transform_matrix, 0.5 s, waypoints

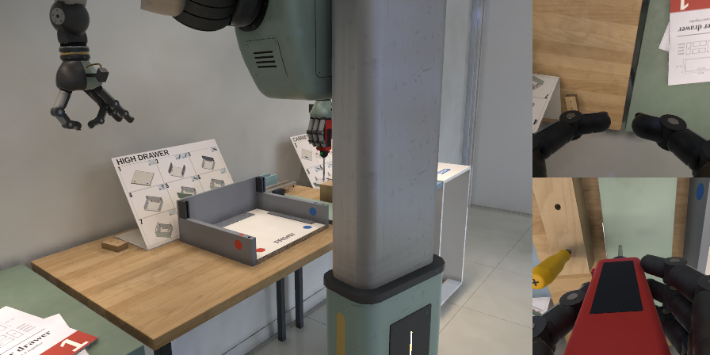R 559 -471 252, 0 0 -100, -22 98 0, 36, tips 0 -28 144, 23 25 146, 0 26 146, -23 20 146. L 432 359 400, 1 -1 -100, -27 96 -1, 16, tips 0 18 129, 23 -103 129, 0 -16 130, -23 -103 129. Base. Camera -609 611 521, 79 -56 -24, -59 -81 -4
right matrix: -0.976 -0.217 0.003 0.559 -0.217 0.976 0.002 -0.471 -0.004 0.001 -1.000 0.252; gripper: 0.036; thumb: 0.000 -0.028 0.144; index: 0.023 0.025 0.146; middle: 0.000 0.026 0.146; ring: -0.023 0.020 0.146
left matrix: -0.963 -0.271 0.009 0.432 -0.271 0.963 -0.005 0.359 -0.007 -0.007 -1.000 0.400; gripper: 0.016; thumb: 0.000 0.018 0.129; index: 0.023 -0.103 0.129; middle: 0.000 -0.016 0.130; ring: -0.023 -0.103 0.129
base: 0.000 0.000 0.000

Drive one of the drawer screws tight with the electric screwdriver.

right matrix: -0.975 -0.224 0.003 0.615 -0.224 0.975 0.002 -0.280 -0.003 0.001 -1.000 0.246; gripper: 0.021; thumb: 0.000 0.000 0.133; index: 0.023 0.010 0.142; middle: 0.000 0.009 0.141; ring: -0.023 0.007 0.142
left matrix: -0.963 -0.271 0.010 0.432 -0.271 0.963 -0.006 0.359 -0.008 -0.008 -1.000 0.400; gripper: 0.017
